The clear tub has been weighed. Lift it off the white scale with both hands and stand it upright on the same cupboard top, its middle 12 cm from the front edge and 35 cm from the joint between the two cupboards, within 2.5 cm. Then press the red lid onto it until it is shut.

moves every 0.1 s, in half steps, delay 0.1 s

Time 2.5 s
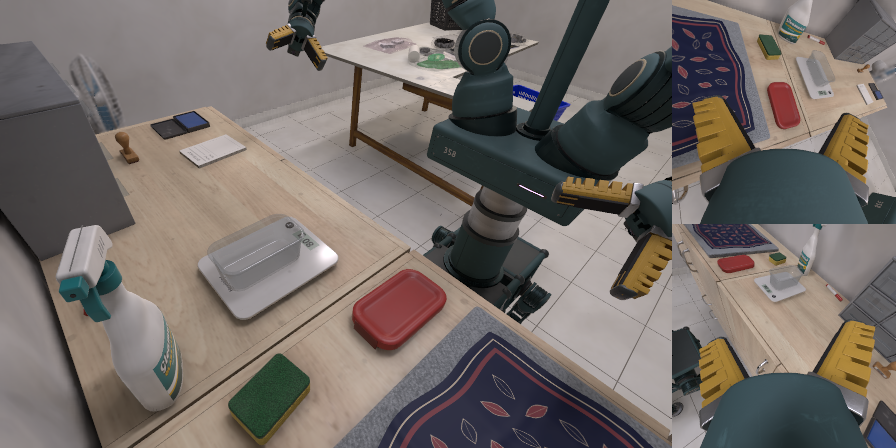C541 R478560475495537407408463490087e538482506 L572565323412546493474465590087e654476360

hold
R497502490500502498500 L492502503
R494506471502508494492 L477504510500498496492
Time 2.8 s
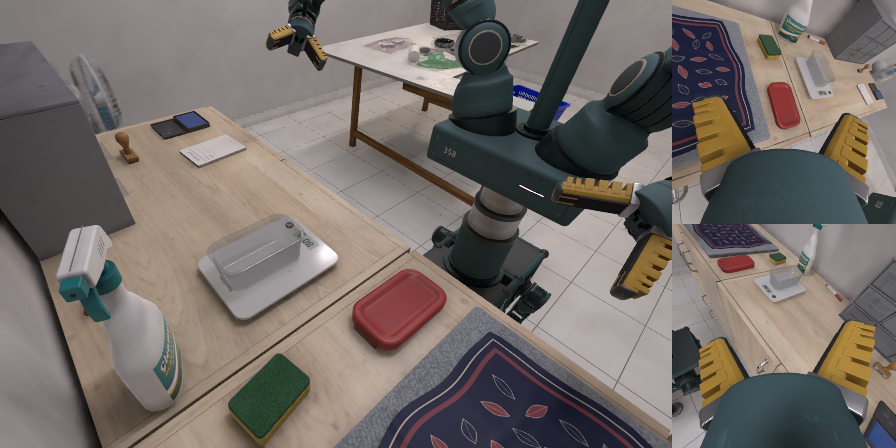C541 R478560475495537407408463490087e538482506 L572565323412546493474465590087e654476360

R488512447505514488500 L457510517498496494500
R483516425507520484485 L440512524499494492488
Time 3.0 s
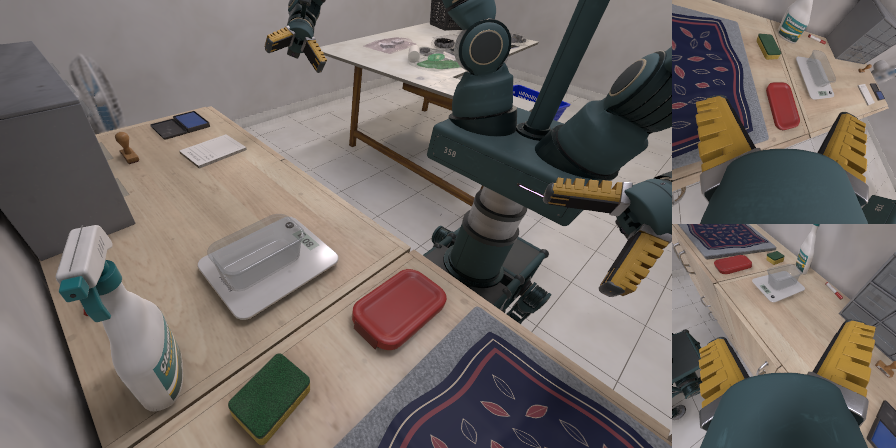C541 R477561471493538408406466493086e538482506 L569566324412548492473465590080e653476360

R481520406507524482500 L428516531499492490500
R479522396509526481493 L417516536499490490492
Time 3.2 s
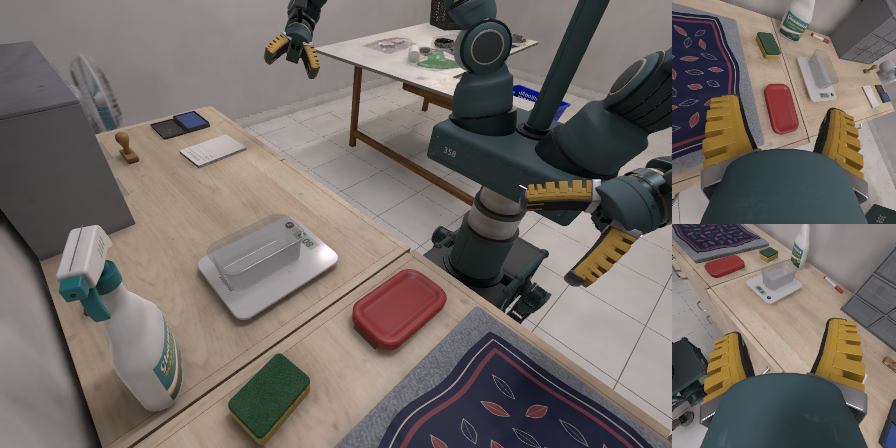C541 R475563463488541410404471500073e538481504 L563568327414550490470467589074e650476359

R478526394510528479500 L413518538499490490500
R476526392510530477492 L413518536499490488493
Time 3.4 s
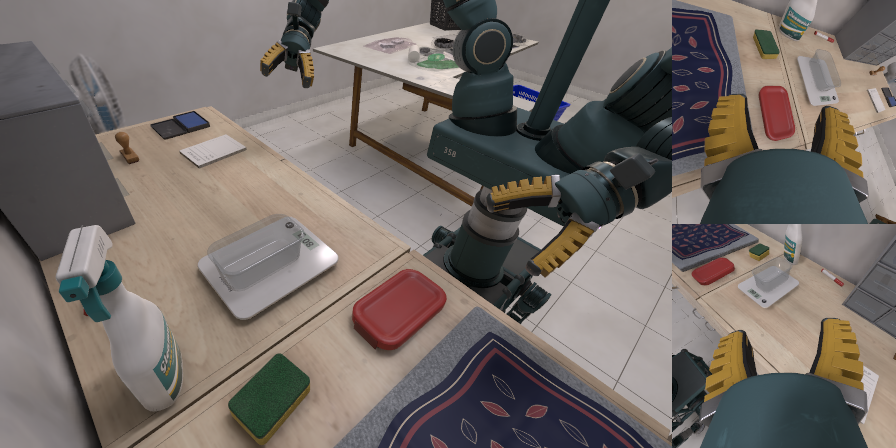C541 R473566452483545412403478508067e537480501 L554569331416553487466468588067e645477358

R476524392510530477500 L415518536499490488500
R476522390510530479492 L413516536499490488492
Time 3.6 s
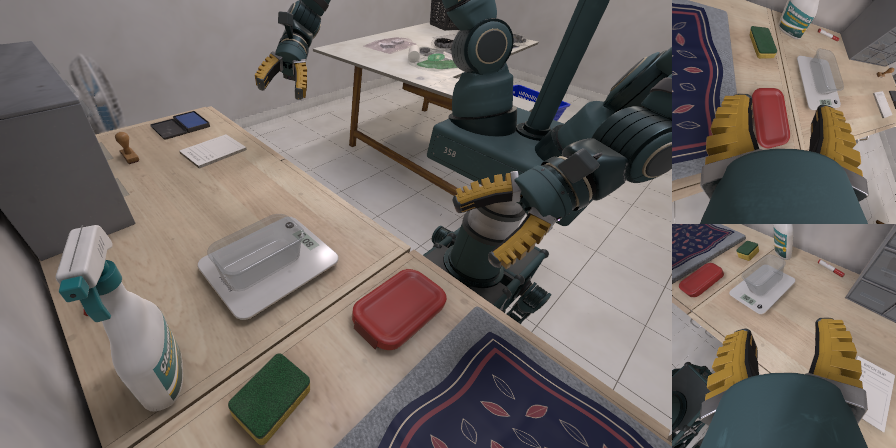C541 R470568440478550416403486518060e536481497 L545571334419557484461470587061e637478358

R478524394510528479500 L415518536499490490500e401502545
R478524392510530479493 L415518536499490490492e393500566
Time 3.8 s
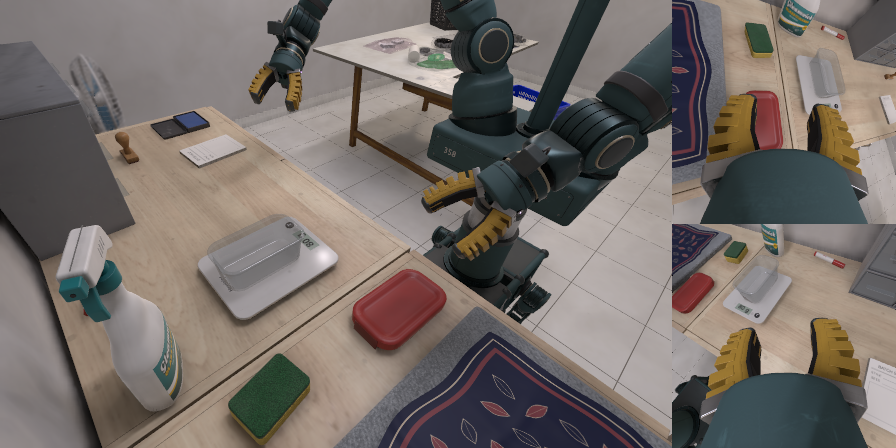C541 R468571426473556421405495529054e532482491 L533574339423561480457473586055e621478363

R476524394510530479500 L415518536499490490500e390504582
R476524394510528479492 L415516536499492490492e393510595
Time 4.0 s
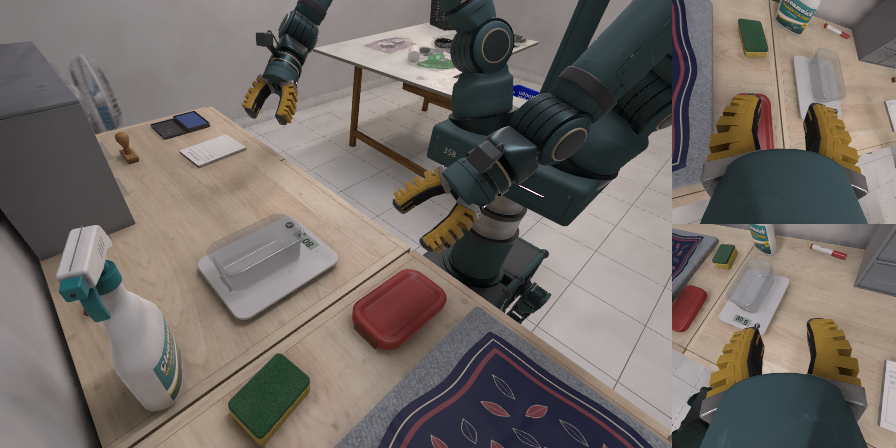C541 R466573418470559425407500537048e530483488 L527575342425563478454474585048e616478367

R476524390510528479500 L413518538499492488500e397520599
R478526394509528481493 L415520534497490488493e409528592
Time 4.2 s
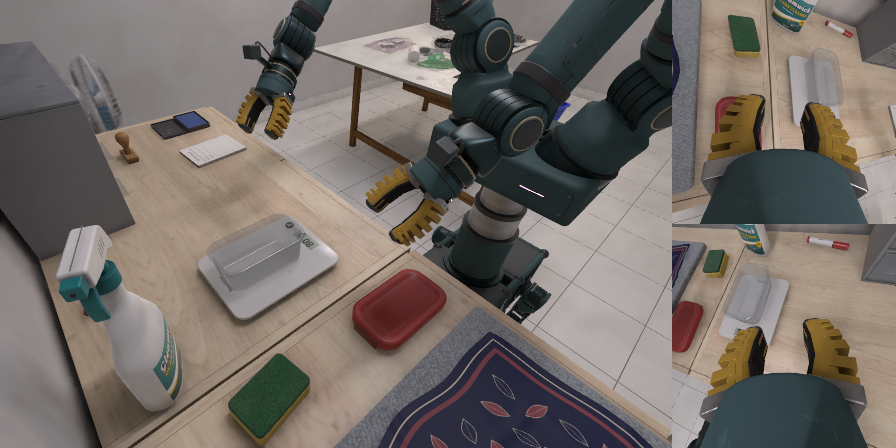C541 R464576406468564430411506546042e527485481 L518577346428566476451476584042e604479376

R479528396507526480500 L417520536497490490500e418536580
R479530398507526482494 L419524534499492492494e427542571
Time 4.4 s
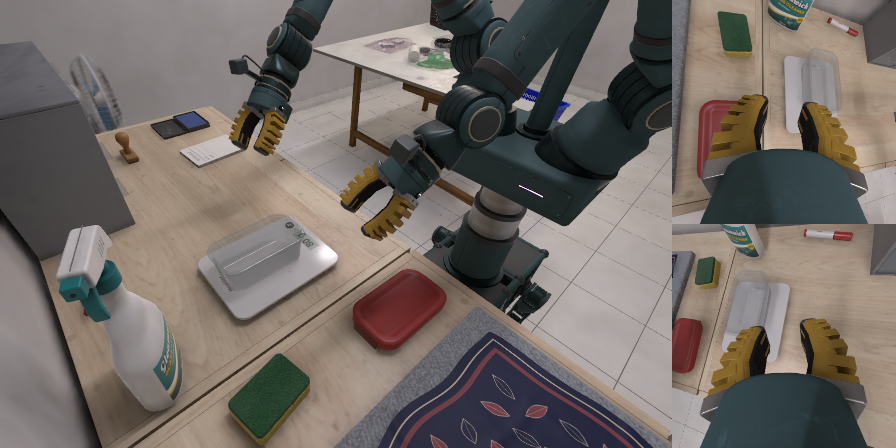C541 R462579395466569436417510555036e524488473 L509579349432568473447479582036e595482385

R481530404507524484500 L424526531499492492500e436546558
R486530411507520486500 L428528529499494492500e443548546
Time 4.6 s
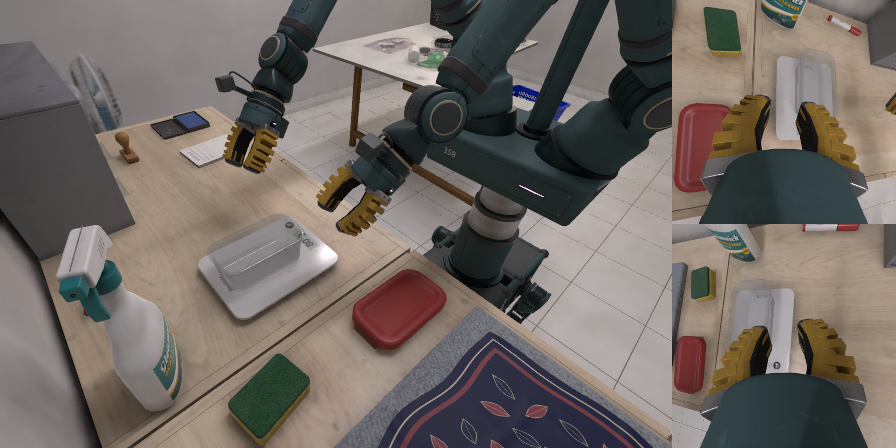C541 R459583383465573442424515564032e526492452 L498583353436571471443482580032e584489395

R492538421507516488500 L436536527498496494500
R499548432 L442548524
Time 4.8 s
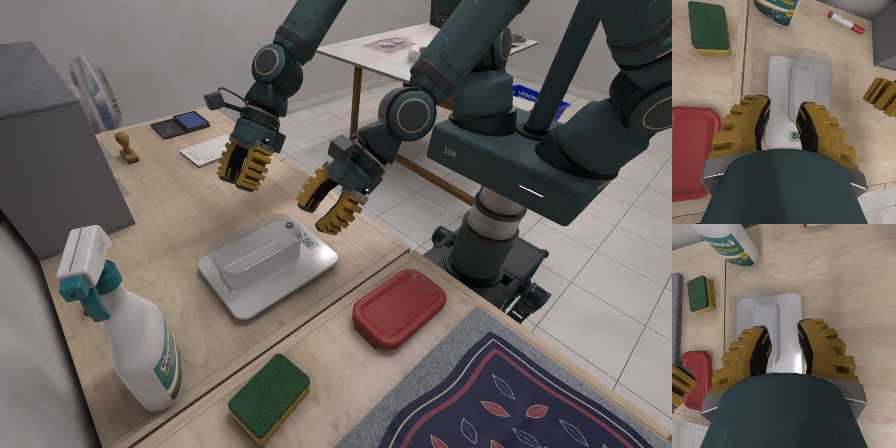C541 R459585376465576445428516568032e527493445 L493585355438572470442483579032e581491397

R502550448502504498500 L453550519500498498500
R502540466 L465540512
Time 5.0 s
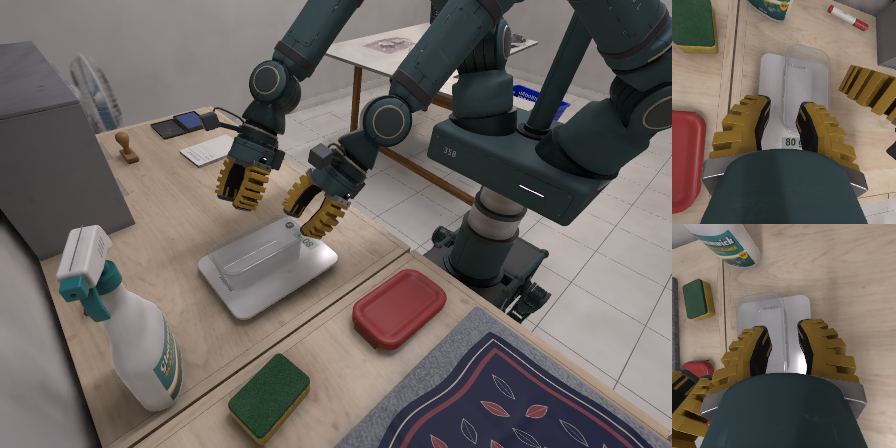C541 R459591369465577447430517569032e529498435 L487590358439573469441484579032e575497400

R503522482 L483522507
hold
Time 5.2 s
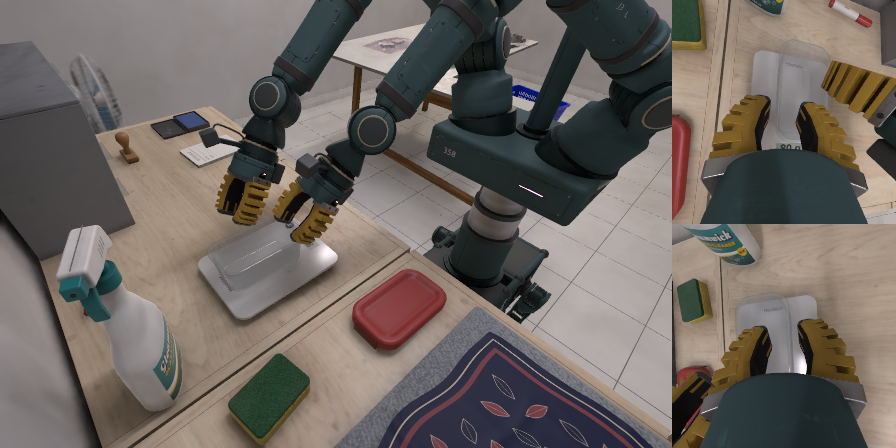C541 R459595366465577447430517570032e528502431 L484594359439573469440484579032e572502401

L500500500
hold
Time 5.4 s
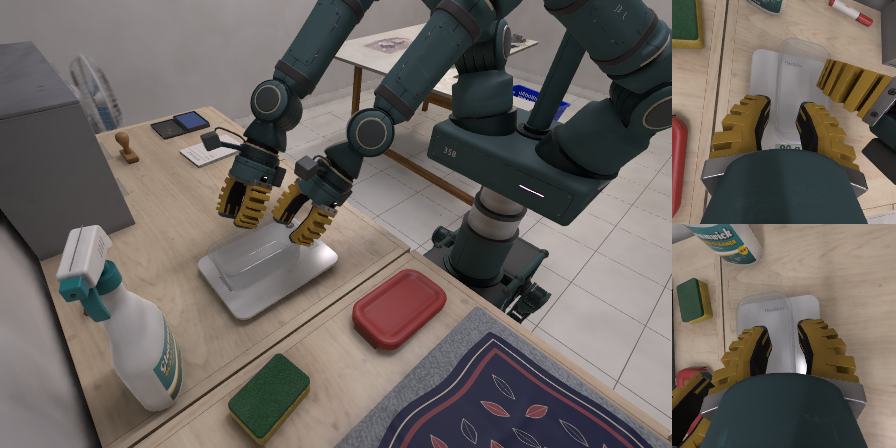C541 R459595366465577447430517570032e528503431 L484594359439573469440484579032e571503401

hold
R498508498 L498508498
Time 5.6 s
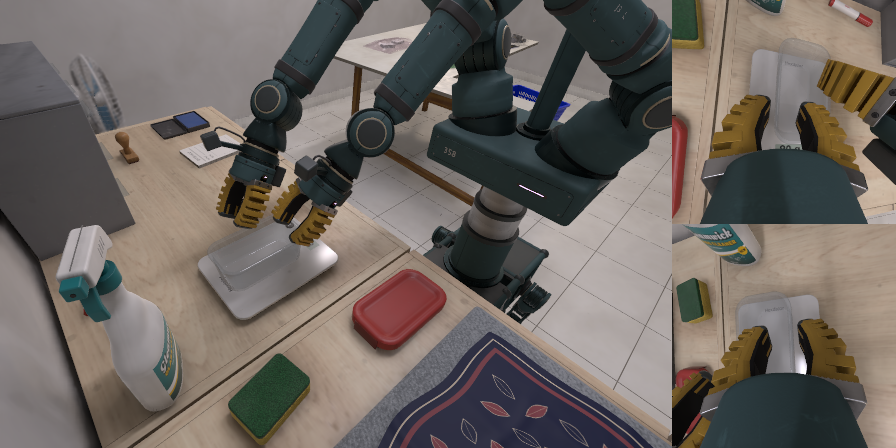C541 R459595366465577447430517570032e528503431 L484594359439573469441484579032e571503401

R494520494 L492518497
R491530491 L488530495
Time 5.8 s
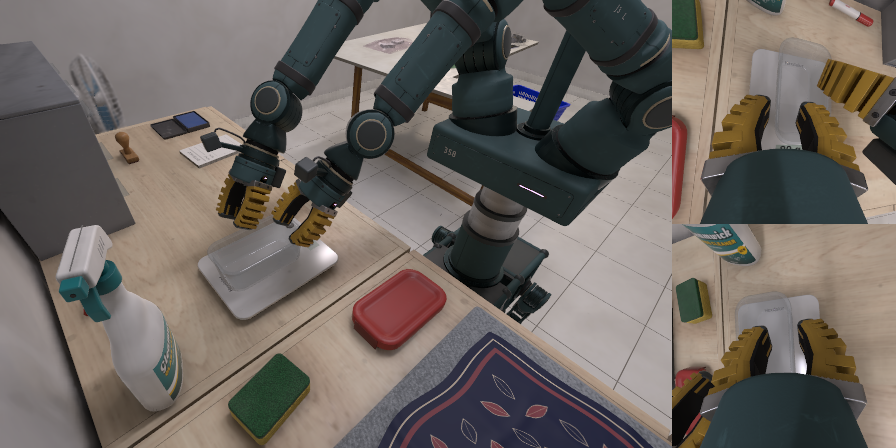C541 R459596366465577447430517570032e527503431 L483595359439573469441484579032e571504401

R491536489 L486536493
R491536489 L486536493
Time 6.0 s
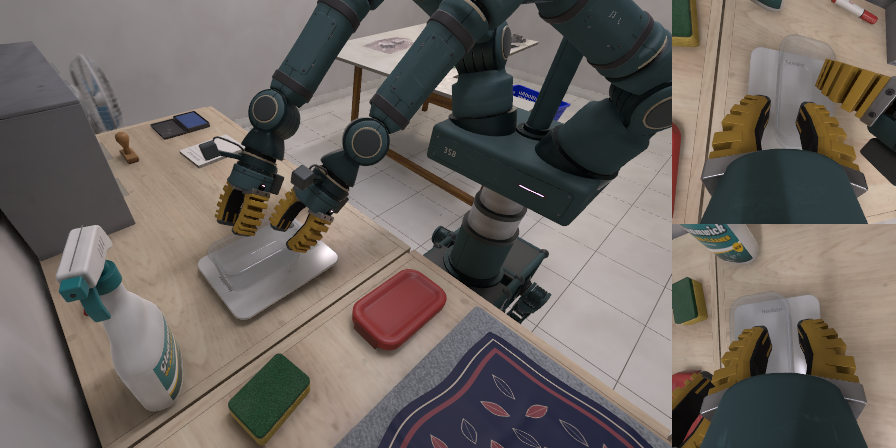C541 R458599365465577447430516570032e526506430 L482599358439573469440484579032e569506400

R491536489 L486536495
R491532489 L488534493
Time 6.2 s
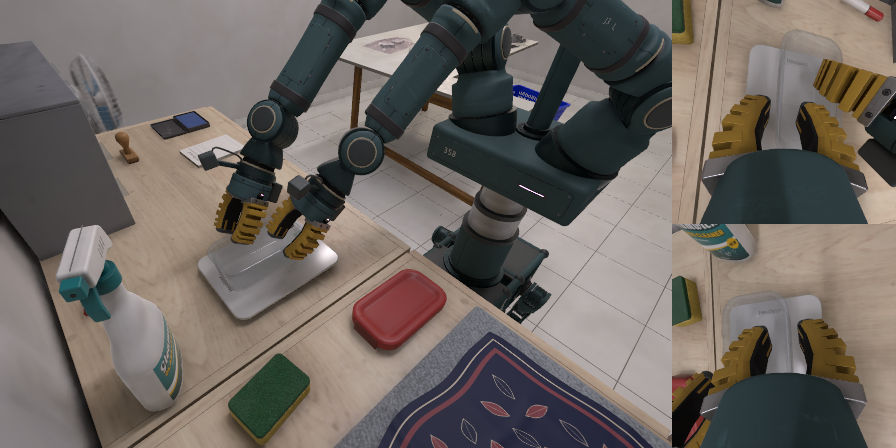C541 R457603364465577447430516570032e524509429 L480602357439573469440484579032e567509400

R493528489 L490530495
R496518494 L492518497
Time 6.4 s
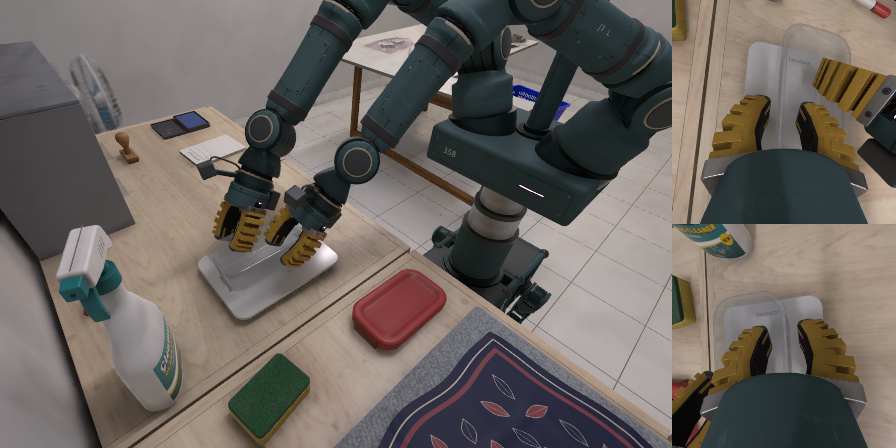C541 R456607362465577447430517570032e523512428 L479606357439573469440484579032e566513399

R498508500
hold
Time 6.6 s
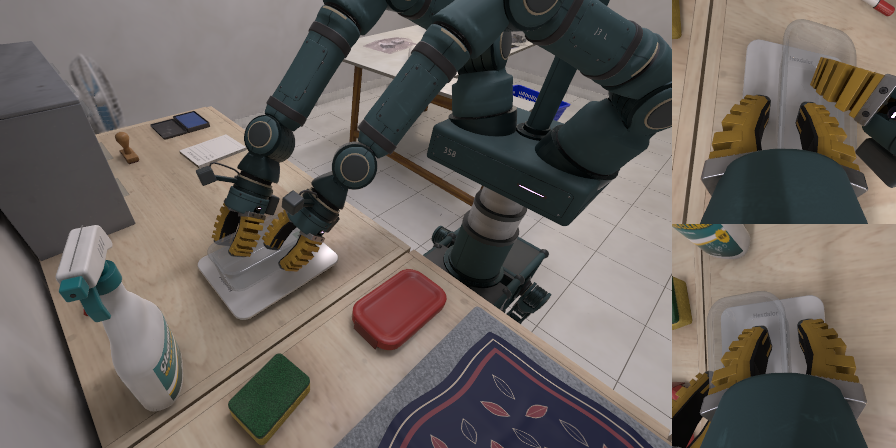C541 R456608362465577447430516570032e522514428 L478608356439573469441484579032e565515399

R500500500500500500468 L502500500500500500468
hold
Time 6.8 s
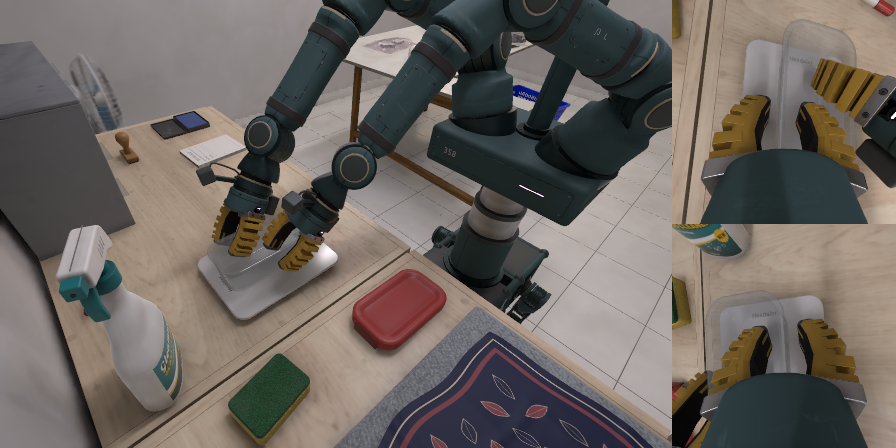C541 R456608362465577447430516570032e522515428 L479608357439573469441484579032e565515399

hold
hold
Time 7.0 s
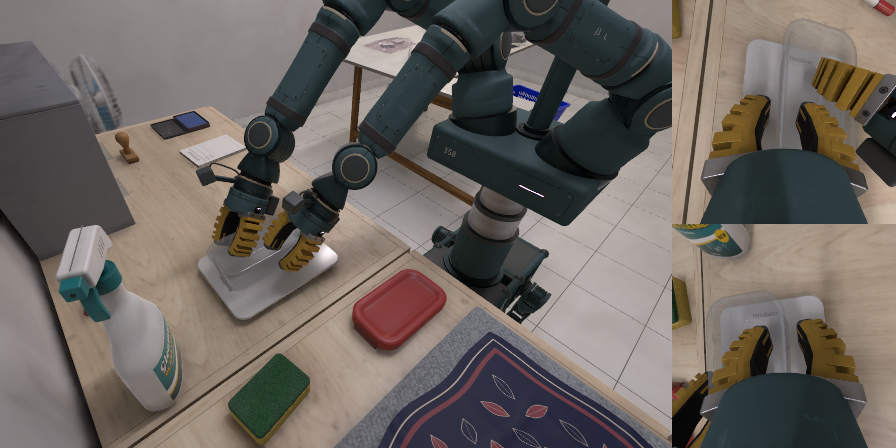C541 R456608362465577447430516570023e522515428 L479608357439573469441484579032e565515399

hold
hold
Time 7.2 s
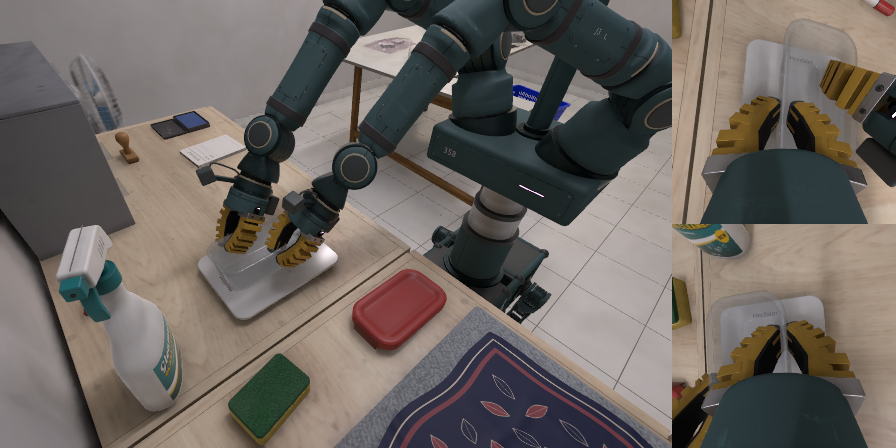C541 R456608362465577447430516570001e522515428 L479608357439573469441484579003e565515399

hold
hold
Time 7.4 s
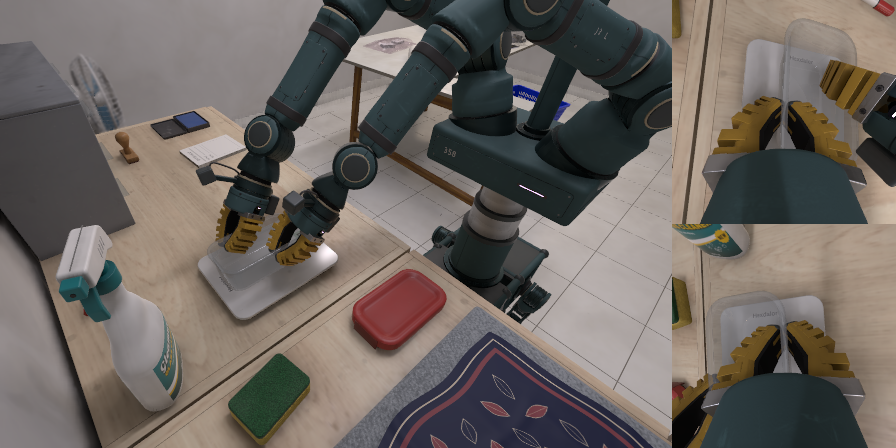C541 R456608362465577447430517570001e522515428 L479608357439573469441484579002e565515399

R500484500 L498484498
R500468502 L498466502
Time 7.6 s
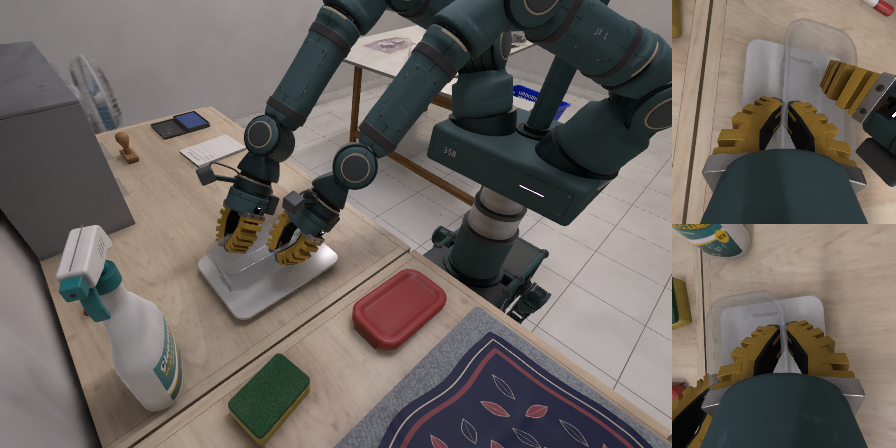C541 R456608362465577447430517570001e522515428 L479608357439573469441484579002e565515399

R499458518500504500500 L497456516500504500500
R497462540500508500500 L494462534500506500500
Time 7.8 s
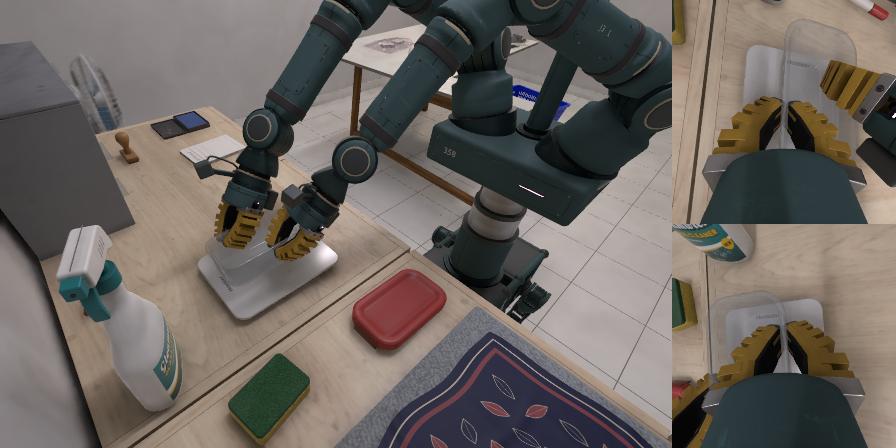C541 R456604362465577447431517570001e524513427 L479603357439573469441484579002e566513398

R494476562500512500500 L490476553500510500500
R490488578500514500500 L485488567500514500500
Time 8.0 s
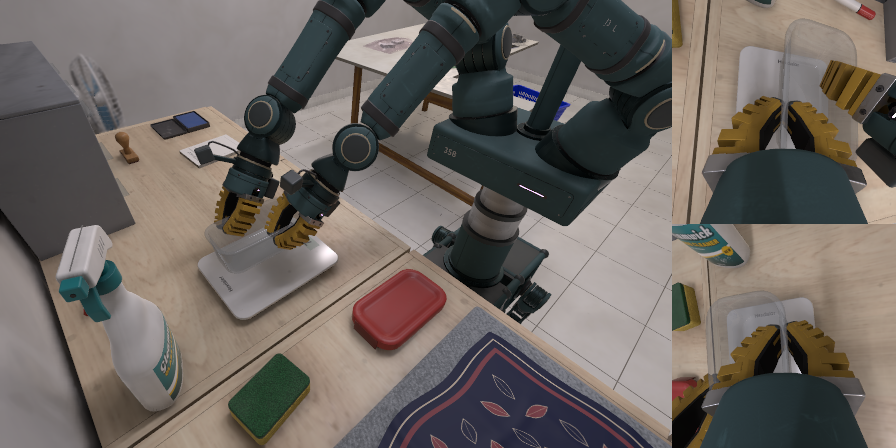C541 R455600367463577448433517573001e524508430 L478600361438573471443484581002e567510399

R490496589500516500500 L484496577500518500500
R491502600500518500500 L484498585500518500500
